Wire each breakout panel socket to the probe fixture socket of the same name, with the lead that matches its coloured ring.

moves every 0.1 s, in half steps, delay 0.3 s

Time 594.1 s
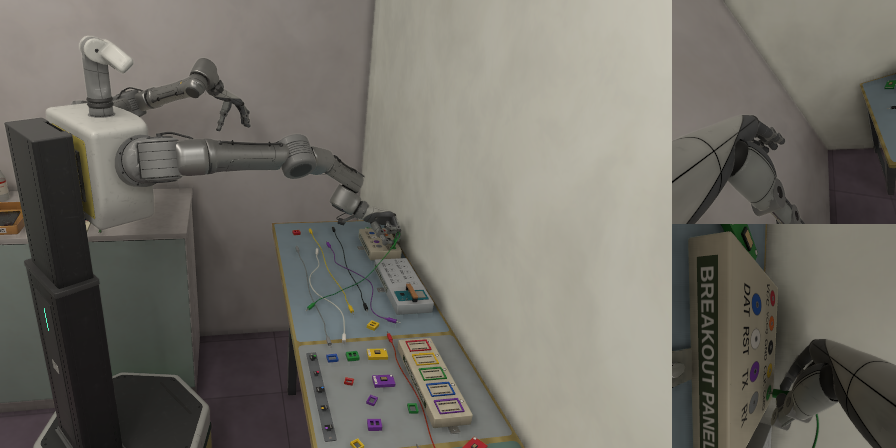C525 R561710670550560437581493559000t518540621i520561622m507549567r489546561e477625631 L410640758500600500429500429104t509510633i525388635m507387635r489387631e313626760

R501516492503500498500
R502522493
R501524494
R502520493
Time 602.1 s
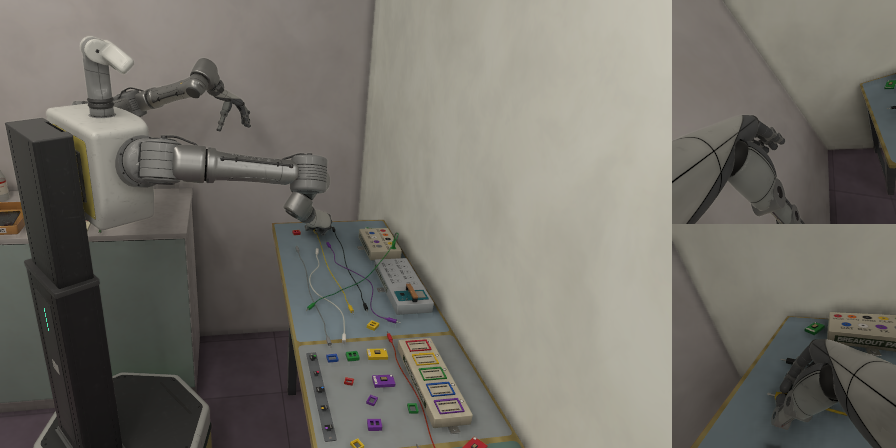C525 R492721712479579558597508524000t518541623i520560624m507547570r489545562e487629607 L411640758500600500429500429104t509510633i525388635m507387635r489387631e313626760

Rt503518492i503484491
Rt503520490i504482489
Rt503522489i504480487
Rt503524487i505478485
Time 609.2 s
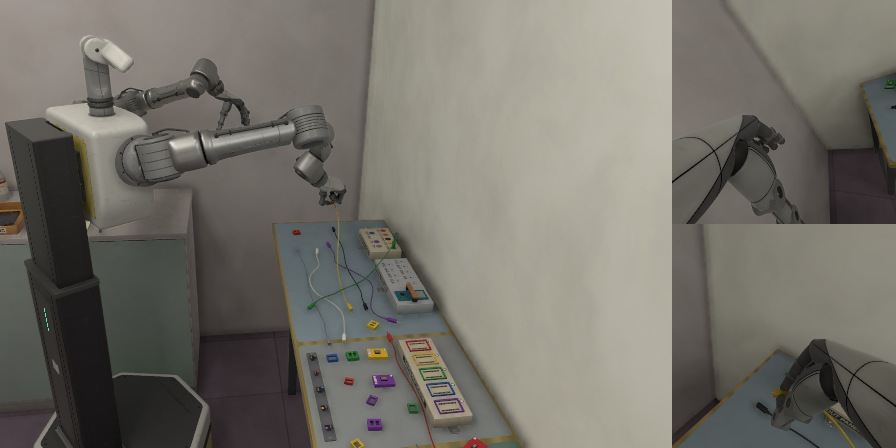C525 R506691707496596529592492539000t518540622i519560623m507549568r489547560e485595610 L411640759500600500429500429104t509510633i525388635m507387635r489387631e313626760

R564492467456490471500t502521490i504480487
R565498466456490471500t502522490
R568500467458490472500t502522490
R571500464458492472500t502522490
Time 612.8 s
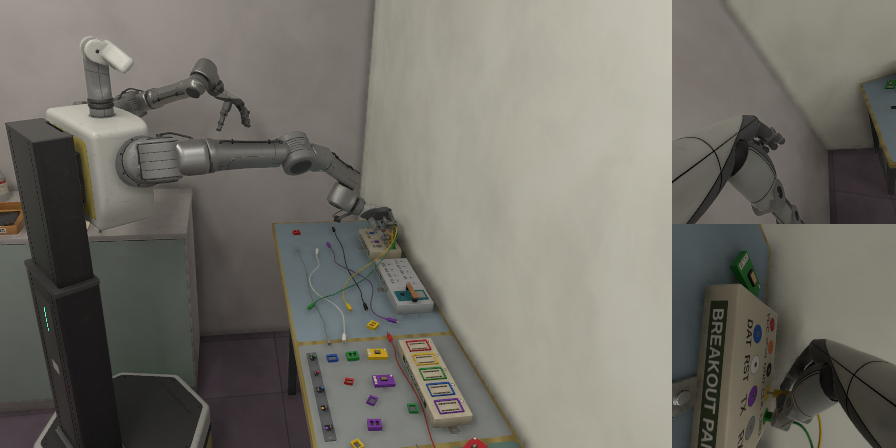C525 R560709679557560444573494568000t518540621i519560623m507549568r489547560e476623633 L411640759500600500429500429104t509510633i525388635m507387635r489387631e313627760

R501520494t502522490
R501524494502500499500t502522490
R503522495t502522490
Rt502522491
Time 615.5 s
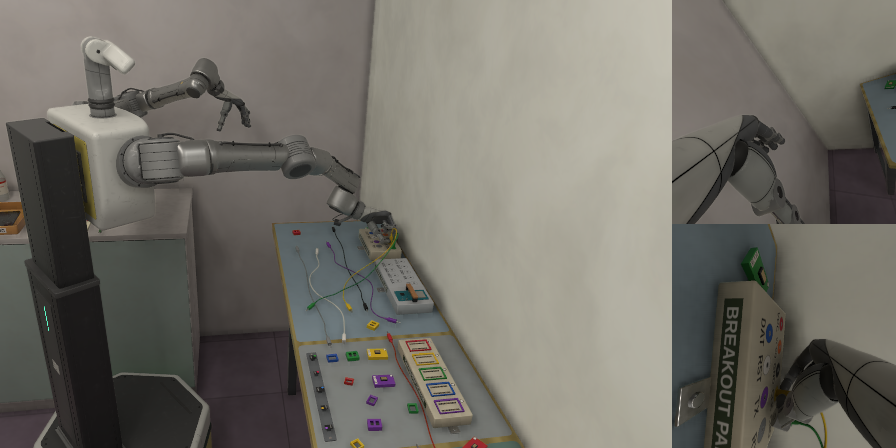C525 R560713679557560444573494568000t518539621i519559623m507549568r489547560e475626633 L411640758500600500429500429104t509510633i525388635m507387635r489387631e313627760

R483470511t500500499
R470440524503500500500t500499499i500502499
R462422533516504508500t500498500i500502500m500500501
R458418531529508518500i499504501m500499505r500498505
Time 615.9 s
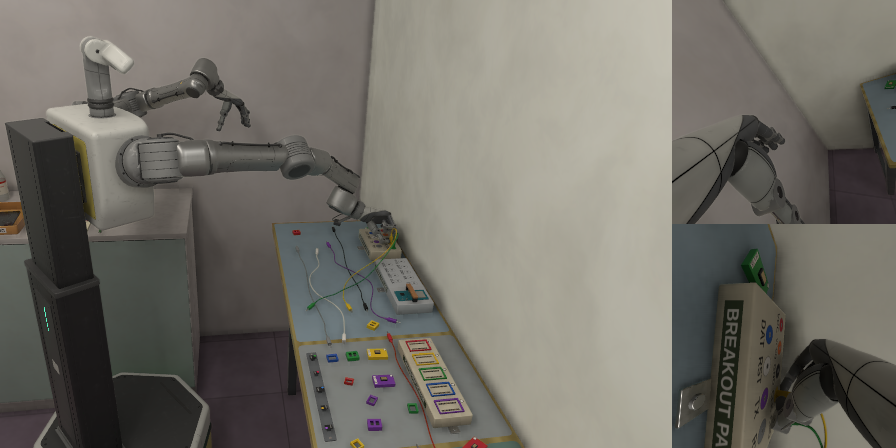C525 R559712679557560444573494568002t517537622i519561623m507549568r489547560e475626634 L411640758500600500429500429104t509510633i525388635m507387635r489387631e313627760

R458422518539510523500t500499501m500498508r500497507
R460432501543512525500t500498501i499504501m500498508r500497507
R451452483545514528500t499497500i499504500m500500506r500499505
R439472472548514528500m500500502r500500504
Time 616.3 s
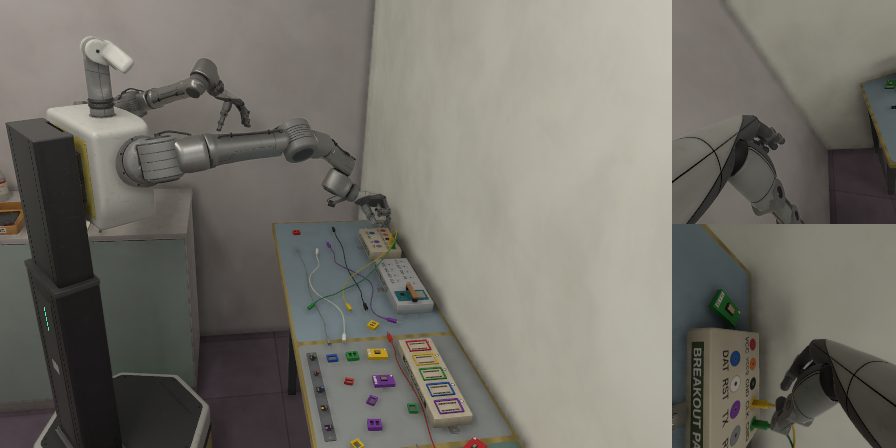C525 R552698686552569450575491565004t517536621i519564623m507548570r489546562e477611631 L411640759500600500429500429104t509510633i525388635m507387635r489387631e313627760

R437488466548514528500m500500502
R436496464546514530500m500500502
R435502463546512530500
R433506461547512527500
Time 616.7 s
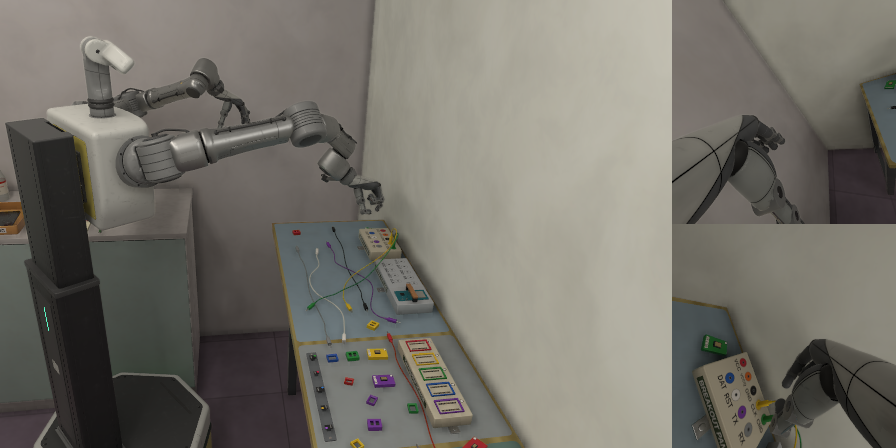C525 R540689685533590474583485554009t517533622i518569624m507547578r489543570e483596614 L411640758500600500429500429104t509510633i525388635m507387635r489387631e313627760

R431508458545514528500t500500501
R427510456545512528500
R421510455544512526500
R413512454544512526500
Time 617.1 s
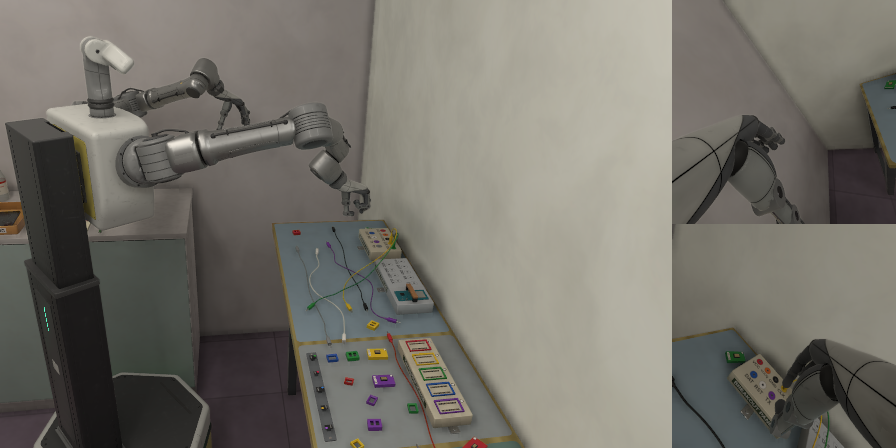C525 R526689679514599505590485541009t517533622i518569624m507547580r489543571e488592594 L411640758500600500429500429104t509510633i525388635m507387635r489387631e313627760

R406516452540510525500
R400522451535508521500
R400536457528506516500e500550454
R407550467520506512500
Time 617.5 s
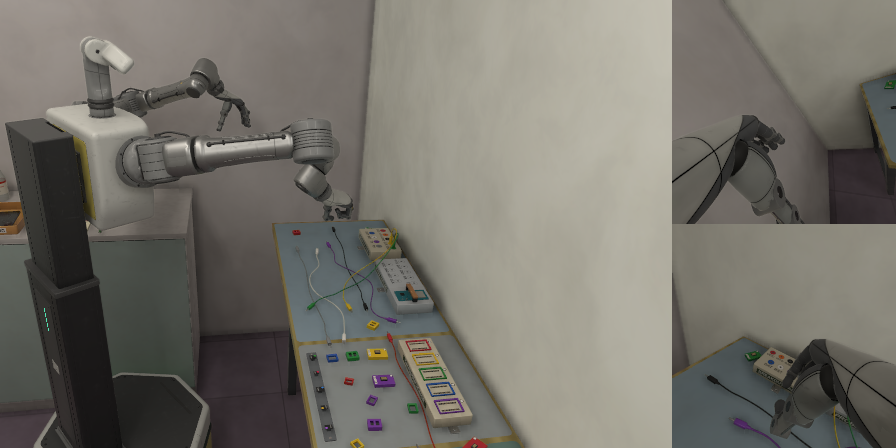C525 R505691670495591541596493528009t517533623i518569624m507547580r489543571e489600568 L411640758500600500429500429104t509510633i525388635m507387635r489387631e313627760

R435556483512504508500
R463554496507500505500e498588481 Le504502499
R477552500505500503500e486624450
R484554500e472642443
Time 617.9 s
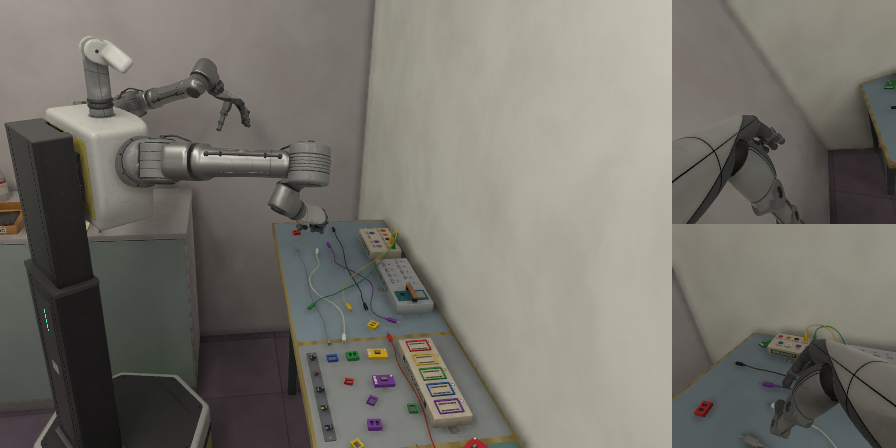C525 R487698663489582556597498522009t517533623i518569624m507547580r489543571e489608561 L411640758500600500429500429104t509510633i525388635m507387635r489387631e313627760

R491554502e462644449
R497538502e467602465
R500516500
R501502502
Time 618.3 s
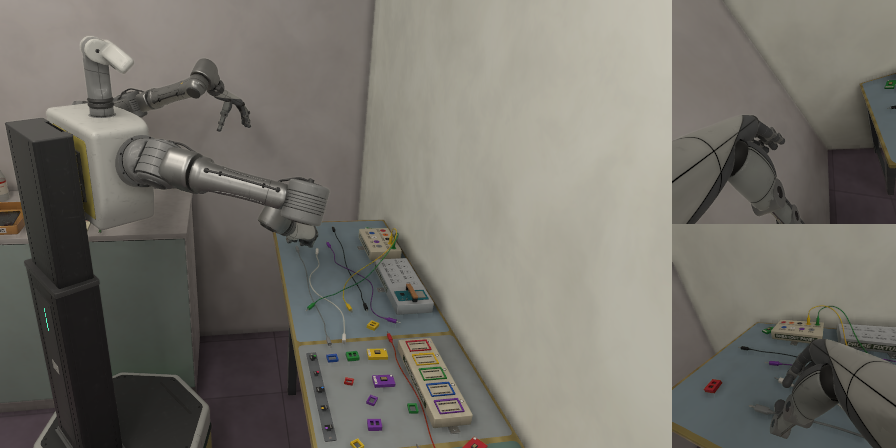C525 R481710663486579559598500522009t517533623i518569624m507547580r489543571e486632553 L411640758500600500429500429104t509510633i525388635m507387635r489387631e314627760

hold
hold
hold
hold
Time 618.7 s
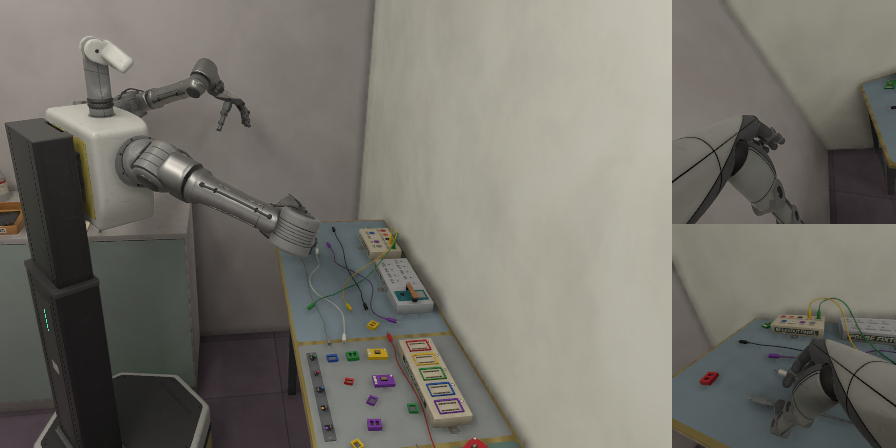C525 R481715664487579560598500522009t517533623i518569624m507547580r489543571e482644549 L411640758500600500429500429104t509510633i525388635m507387635r489387631e314627760

R497498500
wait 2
R495506517e494530512
R490514533502502499500e486560518
R488520540e472586517
R490522536e455604508
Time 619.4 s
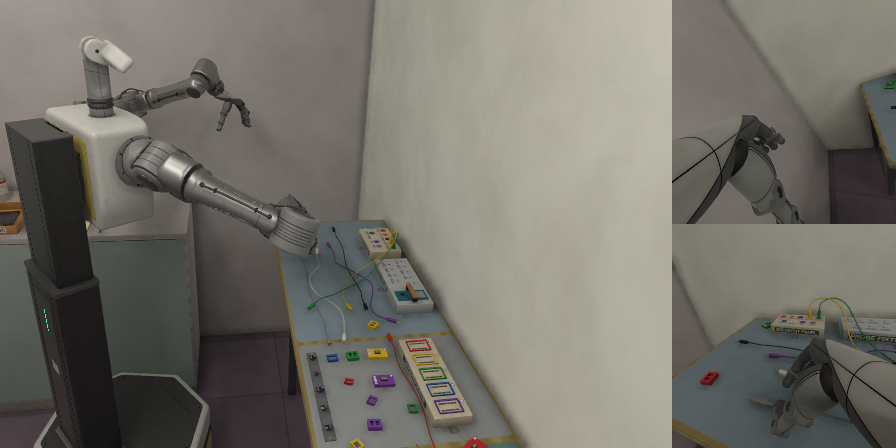C525 R481715664487579560598500522009t517533623i518569624m507547580r489543571e482645549 L411640758500600500429500429104t509510633i525388635m507387635r489387631e314627760

R491520525e447600501
R494518512e449582497
R498514504502502499500e459560497
R498508501e470540498
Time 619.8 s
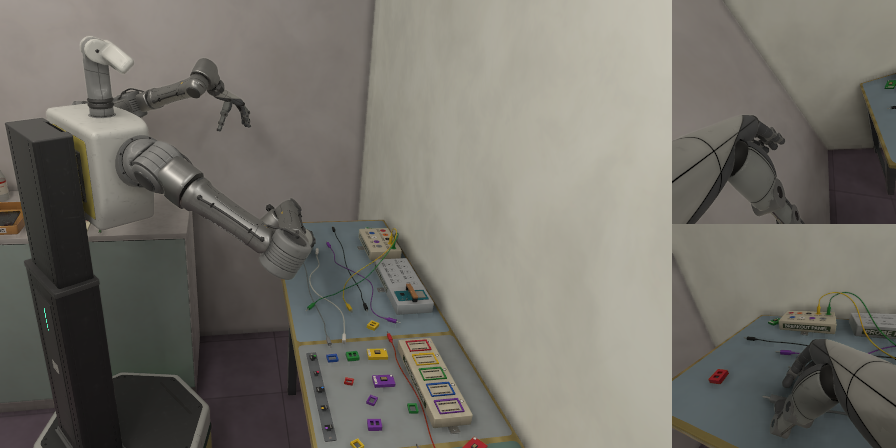C525 R479720672487579560598500521009t517533623i518569624m507547580r489543571e476662552 L411640759500600500429500429104t509510633i525388635m507387635r489387631e314627760

R497504500e484522500
Re494510502
hold
R500502500t500499500i500499500
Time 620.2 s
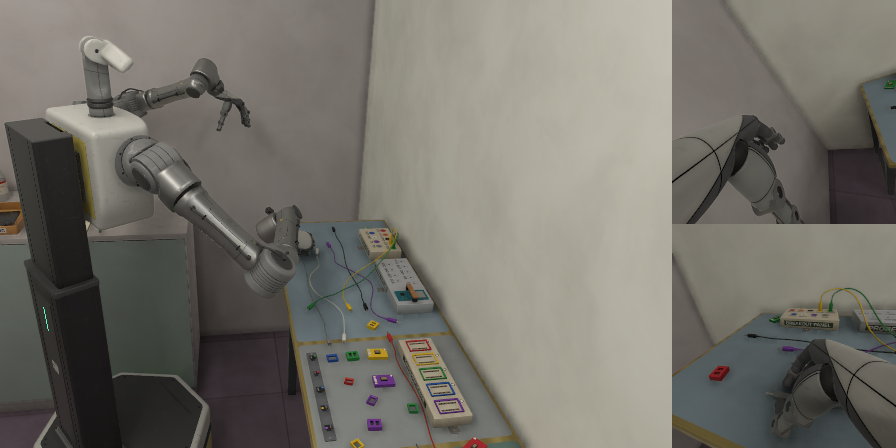C525 R478723674488579560598500520009t517533622i518569624m507547580r489543571e467675550 L411640758500600500429500429104t509510633i525388635m507387635r489387631e314627760

Rt500501500i500498500
Rt501504500i501495500
hold
Rt501504500i501495500
Rt500504500i500495500
Ri500495500
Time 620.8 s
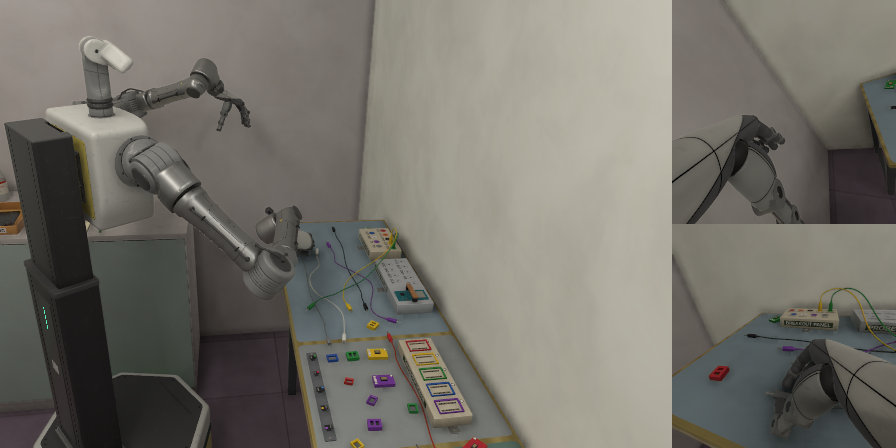C525 R479723674488579561598500520007t517534622i518568624m507547580r489543571e466676550 L411640758500600500429500429104t509510633i525388635m507387635r489387631e314627760

Rt500504500i500495500
Rt500500501i500499499
Rt501508497i502492495m500500499r500500499
Rt501517493i503484490m500500497r500500497
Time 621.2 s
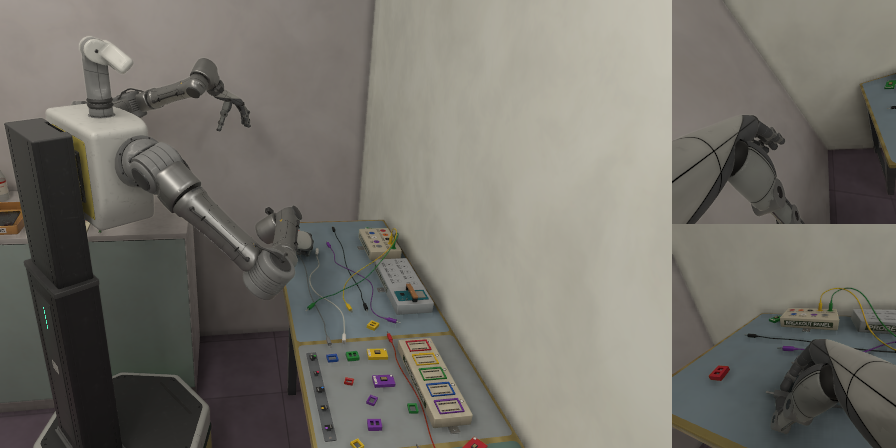C525 R479723674488579561598500520001t517537622i519562624m507547580r489543571e466676550 L411640758500600500429500429104t509510633i525388635m507387635r489387631e314627760

R499500498t502523490i504479487m500500496
R499492498t502522491r500500497
R499484498t502519492i501482489m500500497r500500497
R499474498t501514495i501487493m500500497r500500497
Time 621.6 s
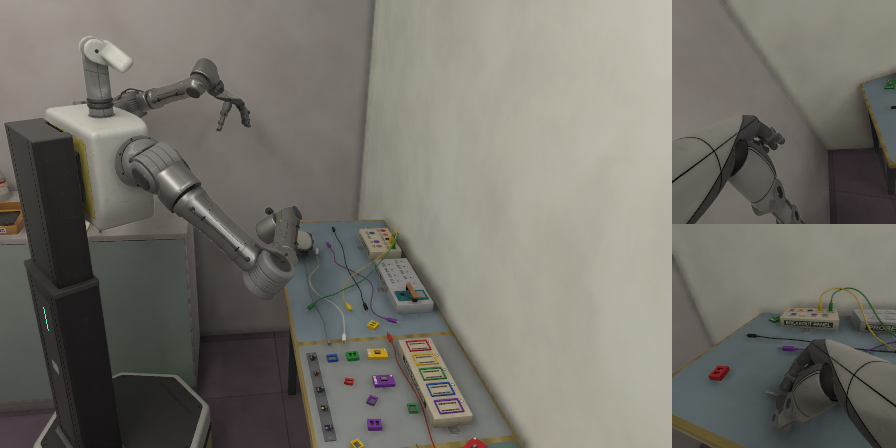C525 R479723674488579560598500520000t518539621i521559622m507547579r489544570e466676550 L411640758500600500429500429104t509510633i525388635m507387635r489387631e314627760

R497468500t501509497i501491496m500500497r500501497
R497466500t501509497m500500497r500501497
R499470498t501509497m500500497r500501497
R499482498t501509497m500500497r500501497
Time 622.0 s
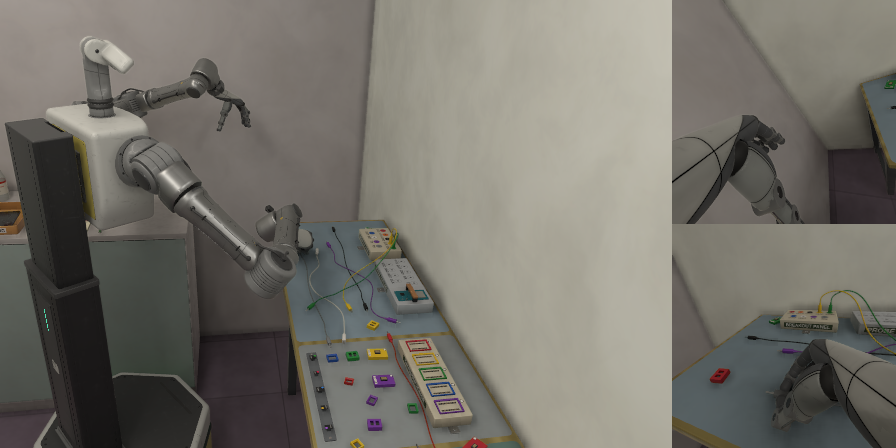C525 R479719673488579561598500520000t518539622i519560623m507547574r489544565e468674550 L411640758500600500429500429104t509510633i525388635m507387635r489387631e314627760

hold
Rt501510496m500501498r500501498
hold
R500492500
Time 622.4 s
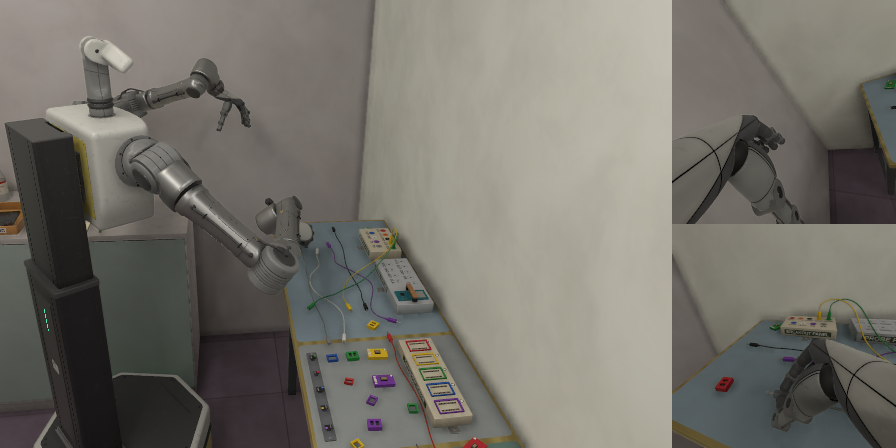C525 R479714673488579560598499520000t518539622i519560623m507547570r489545562e469672550 L411640758500600500429500429104t509510633i525388635m507387635r489387631e314627760

R509466498492498496500
R519438498483496491500
R531420501473492486500t501511496i502490495m500501499r500501500
R540414502465490482500t501511496
R549422504460488478500t501513495i502488494
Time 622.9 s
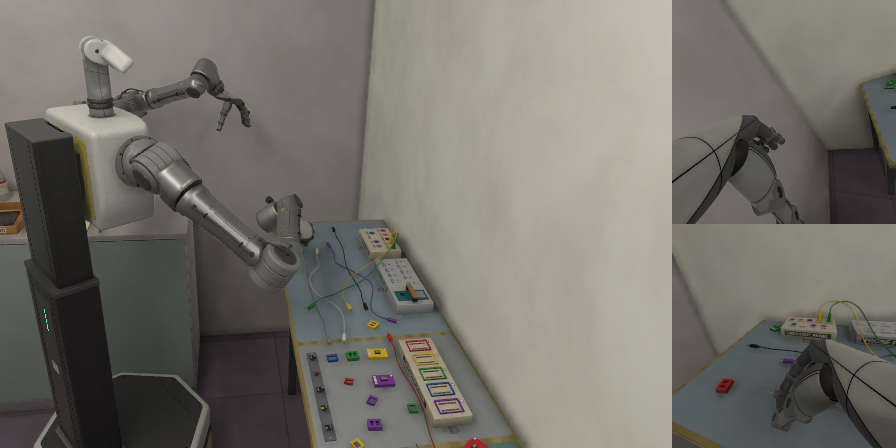C525 R480712673488580559598499521000t518539622i519560623m507548568r489546560e471670551 L411640758500600500429500429104t509510633i525388635m507387635r489387631e314627760

R557434504456488476500t502515494i503486492
R564450503456488476500t502518492i504484490
R569462504456488476500t501515494i502486492
R571474505454488475500t501513495i501488494e517462560
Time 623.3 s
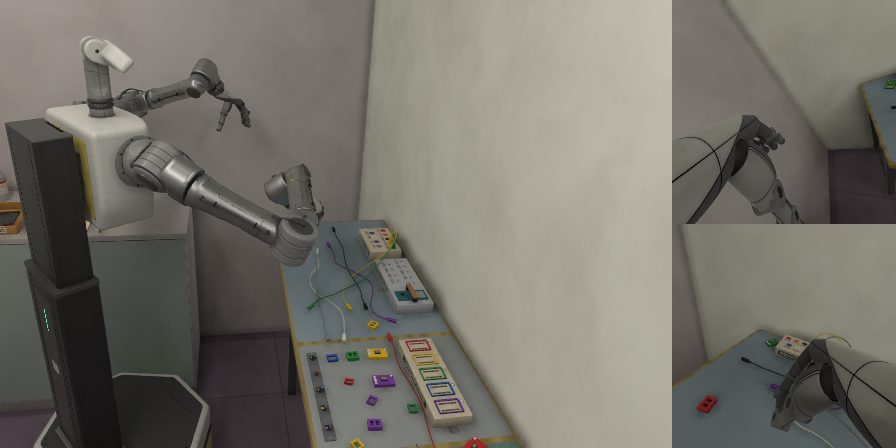C525 R490694673498594533595491530000t518539622i519560623m507549567r489547560e484650563 L411640758500600500429500429104t509510633i525388635m507387635r489387631e314627760

R569484507456488474500t502515494i503486493
R571490505456486474500t502518493i503484491
R571494505454486475500t502520491i502482489
R572496504456488474500t503522490i501480487
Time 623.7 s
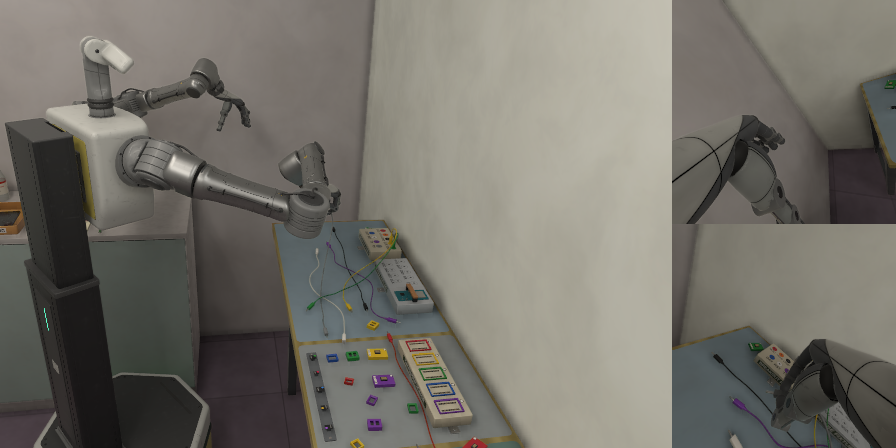C525 R504687673512599504590487541000t518539622i519560623m507549567r489547560e488641572 L411640758500600500429500429104t509510633i525388635m507387635r489387631e314627760

R572498504456488474500t503522490
R577502503457488475500t503522489
R579510503460488475500t503522489e498464562
R582528504461488477500t503522489e496454569
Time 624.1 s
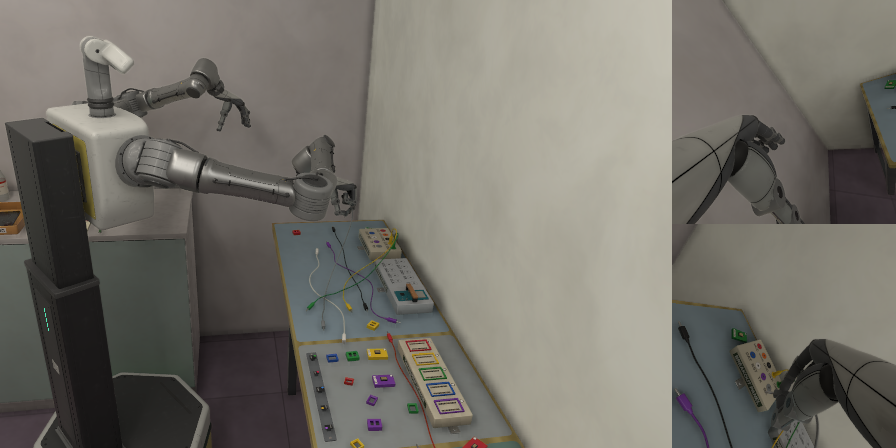C525 R523686673534589470582488555000t518539622i519560623m507549567r489547560e490633587 L411640758500600500429500429104t509510633i525388635m507387635r489387631e314627760

R579546503465488479500t503522490e490470577
R557566501476492483500t503522490e485492571
R530576499487494490500t503522490e483506565
R512564498t503522489e486512550
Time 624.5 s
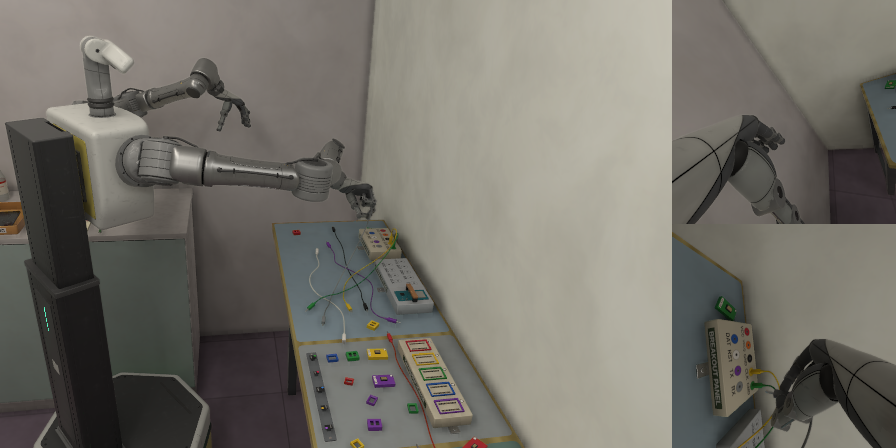C525 R540688673549572450576493564000t518539622i519560623m507549567r489547560e489627597 L411640758500600500429500429104t509510633i525388635m507387635r489387631e314627760

R500544497t503522489e489508534 Le503496500
R496526498502498499500t503522490e491506525
R496518498t502517492i503485491e492506519
Rt502512495i502490495m500500499r500500499
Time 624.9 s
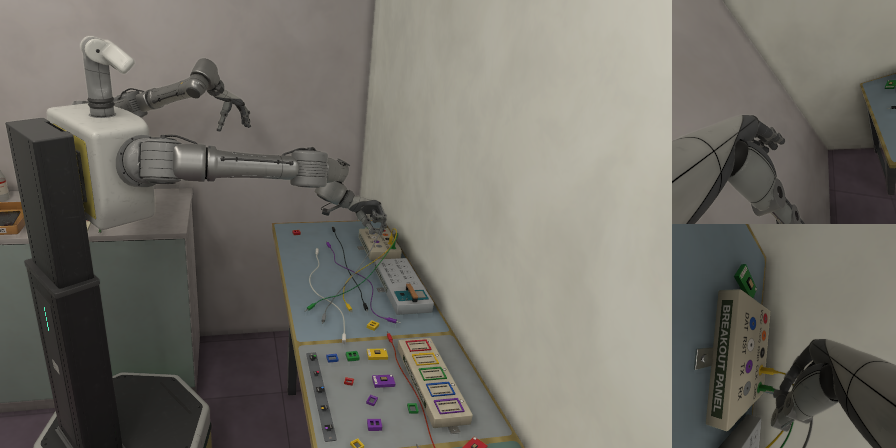C525 R549702673556560443573496568000t518539622i519560623m507549567r489547560e486626609 L411640759500600500429500429104t509510633i525388635m507387635r489387631e314627760

R499502498t501510496i501492496
Rt501510496
Rt501510496m500500501r500500501
hold
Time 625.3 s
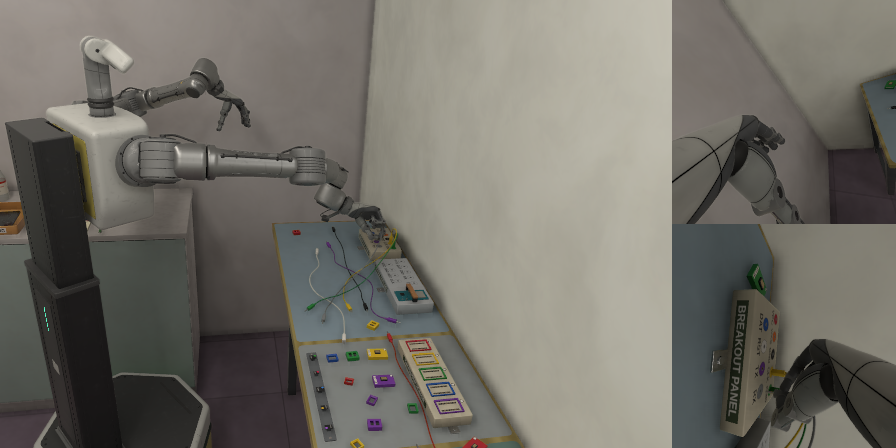C525 R549706673557560444573495569000t518539622i519560623m507549567r489547560e485626613 L411640758500600500429500429104t509510633i525388635m507387635r489387631e313626760

hold
R498502497
R498508497
R497510500
R499508498
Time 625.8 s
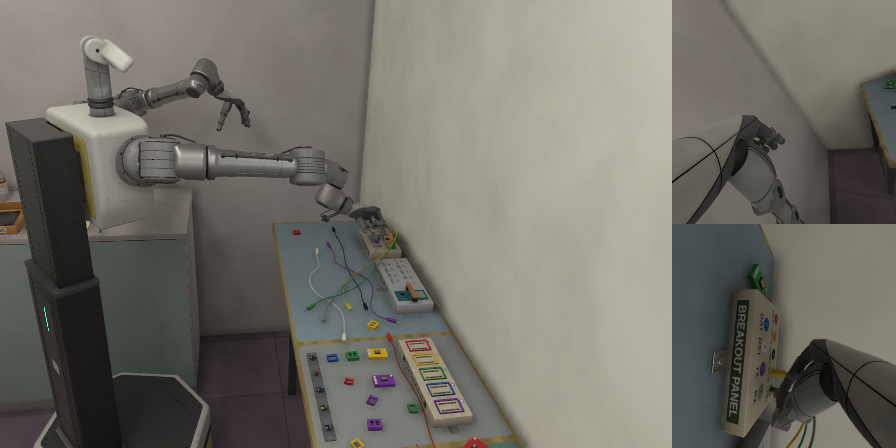C525 R549707673557560444573495569000t518539622i519560623m507549567r489547560e485626612 L411640758500600500429500429104t509510633i525388635m507387635r489387631e313626760

R498506497
R498506497
hold
Rt501511496i502490496
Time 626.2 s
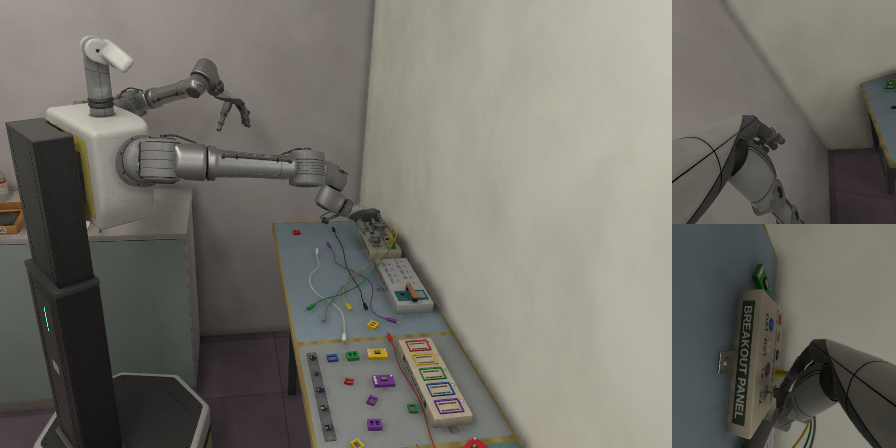C525 R549709673557560444573495568000t518539622i519560623m507549567r489547560e485627613 L411640758500600500429500429104t509510633i525388635m507387635r489387631e313626760

Rt501513495i502488494
Rt502515493i503486492
R499500498t502519492i504483490
R500506497t503521491i504481489
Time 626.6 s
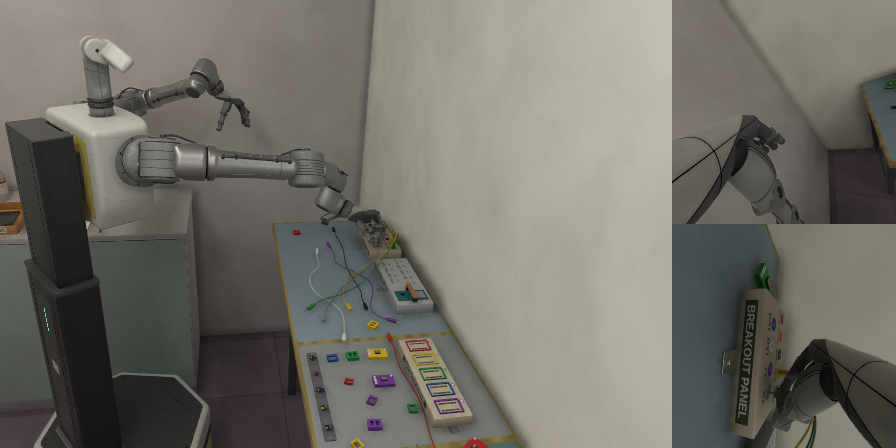C525 R549710672557560444573495569000t518539622i519560623m507549567r489547560e485628613 L411640758500600500429500429104t509510633i525388635m507387635r489387631e313626760

R499512496502500499500t503522490i504480488e494506515
R501514494505500496500t502522490e494504515
R502514493505500496500t502522490e494506512
R502520496503500498500t502522490
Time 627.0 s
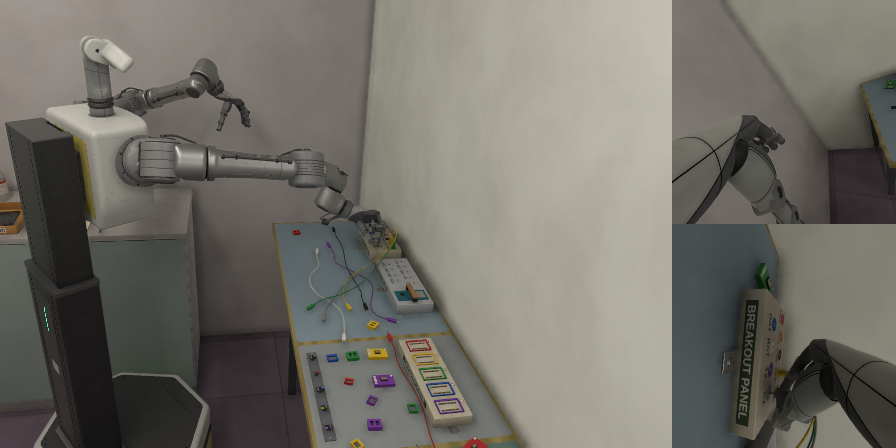C525 R549710672557560444573495569000t518539622i519560623m507549568r489547560e485628613 L411640758500600500429500429104t509510633i525388635m507387635r489387631e313626760

R502522496t502522490
R503520495t502522490
R505516493t502522490i504480488
Rt502522491
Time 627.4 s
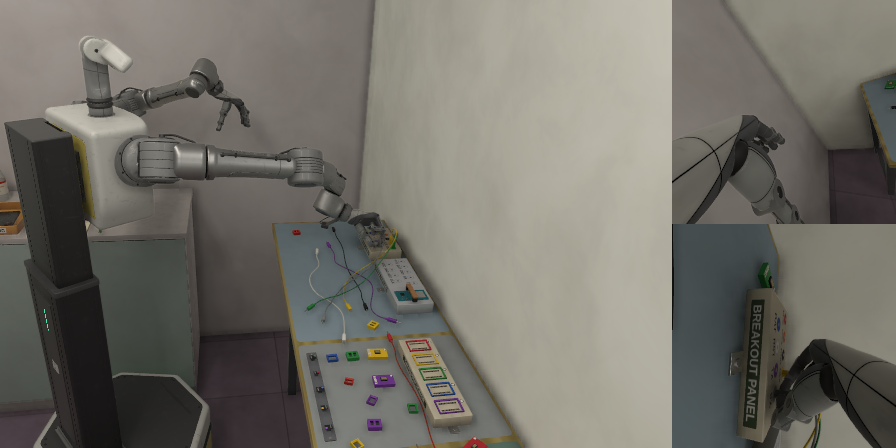C525 R549712672559560446572491568000t518539621i519559623m507549568r489547560e484628615 L410640759500600500429500429104t509510633i525388635m507387635r489387631e313626760

Rt502521491i504480487
Rt502521491
Rt502521491
Rt502522491
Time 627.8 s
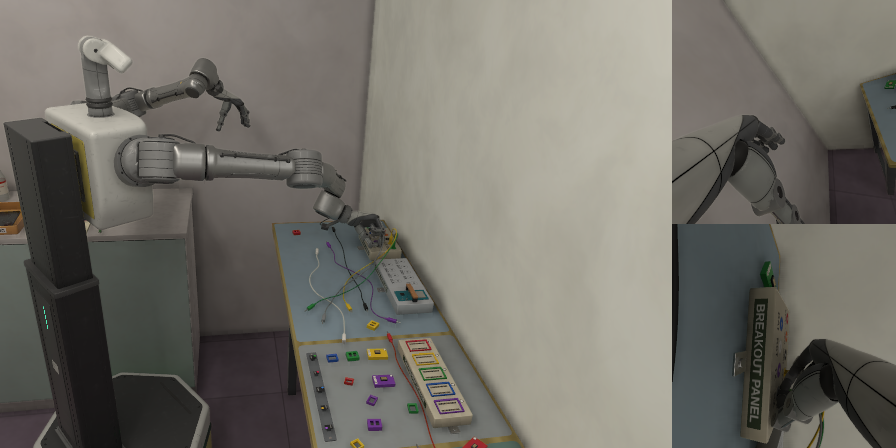C525 R549713672558561446573491568000t518539621i520559623m507549568r489547560e484629615 L410640759500600500429500429104t509510633i525388635m507387635r489387631e313626760

R502514496t502522492
R502516496t502522492
Rt502522491
R502514496498500501500t502522491
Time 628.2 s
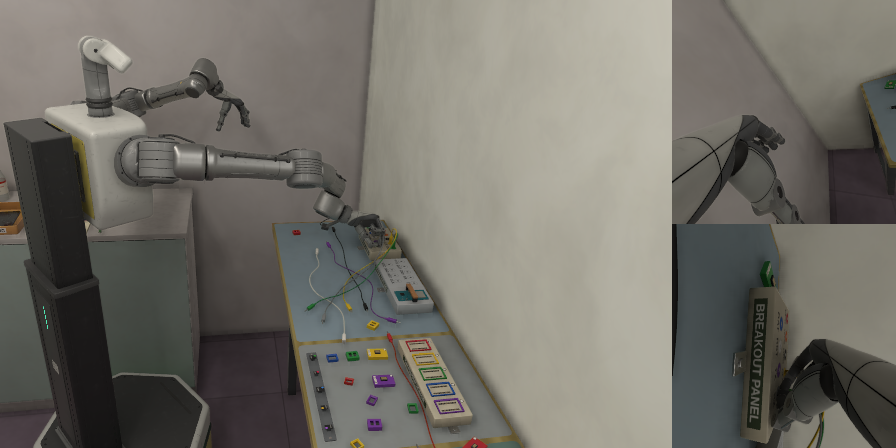C525 R549713672559561446573491568000t518539621i520559622m507549568r489547560e484629615 L410640758500600500429500429104t509510633i525388635m507387635r489387631e313626760

R499508498495500504500t502522491
R497500500494500505500t502522491
R496496501497500505500t502522491
R496494501t502522491
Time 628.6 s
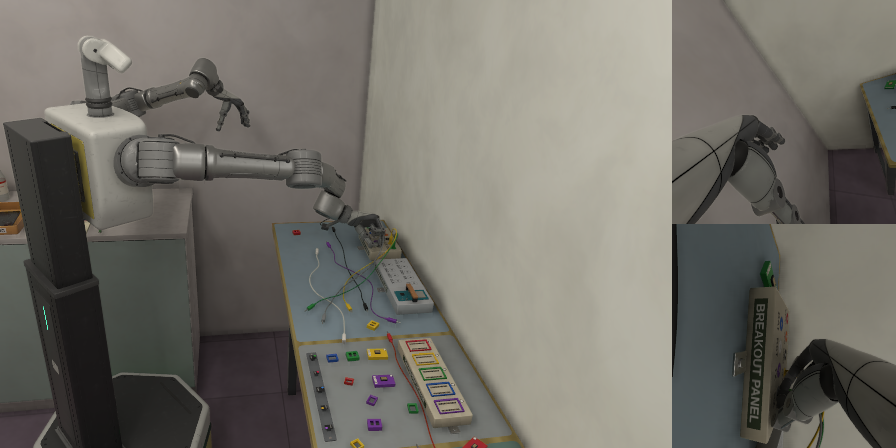C525 R549713672558560446573491568000t518539621i520559622m507549568r489547560e484629616 L410640758500600500429500429104t509510633i525388635m507387635r489387631e313626760

R496494501498500501500t502522491
Rt502521490
Rt502521490
R497496500t502521490
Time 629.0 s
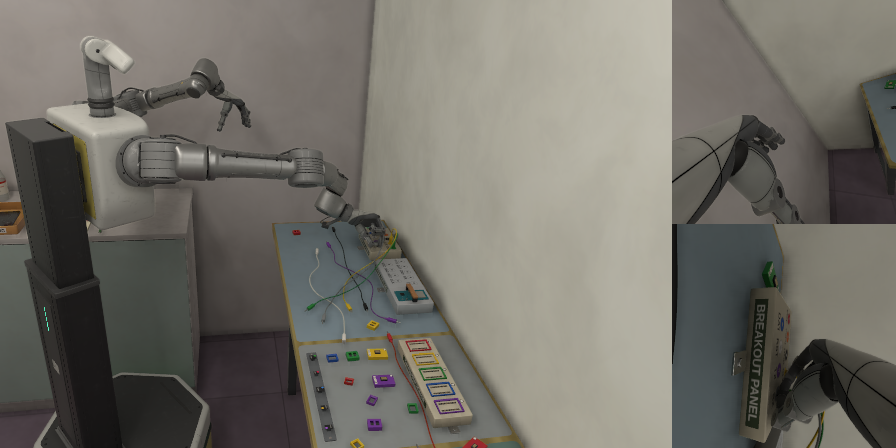C525 R549713672556561444573495568000t518539621i520559623m507549568r489547560e484628616 L411640758500600500429500429104t509510633i525388635m507387635r489387631e313626760

Rt502516493i503484490
R497498500t501506498i501494497
R497502500t500499500i501500500
Ri501501500
R497496500i500501500
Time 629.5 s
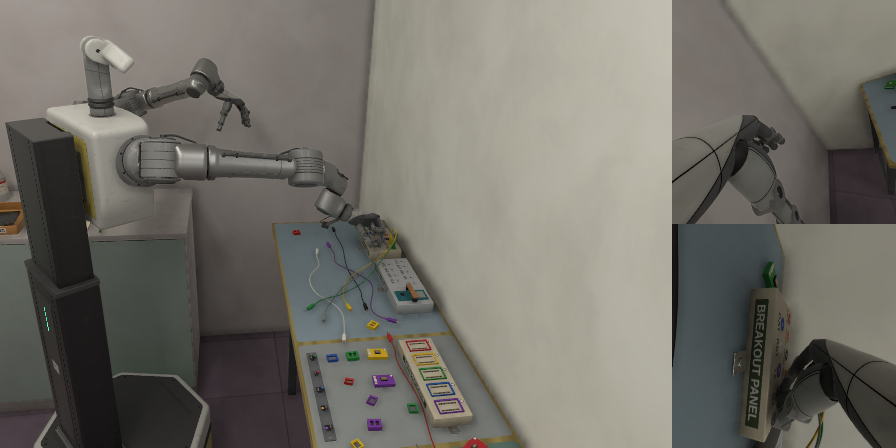C525 R549713672556561444573495568000t518539621i519559623m507549568r489547560e484628616 L411640758500600500429500429104t509510633i525388635m507387635r489387631e313626760

R487472510t500500499i500501500
R475444523503500500500t500498500i500502500
R464428531512504506500
R461424534526508513500i499504500m500499505r500498505
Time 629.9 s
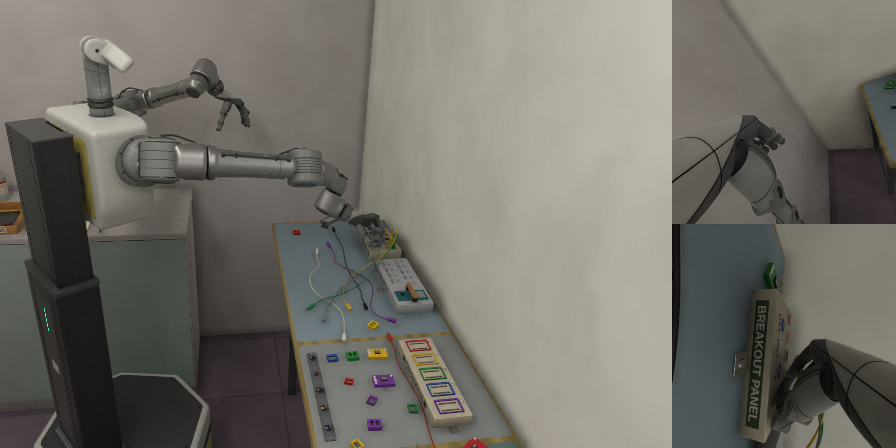C525 R548713673556561444573496568002t518537622i520562623m507549568r489547560e484626616 L411640758500600500429500429104t509510633i525388635m507387635r489387631e313626760

R467424529535512518500m500498508r500497507
R475430520540514522500t500499500i499503500m500498508r500497507
R472448520543514525500t500497500i499503500m500500506r500499506
R465468523546514525500m500500504
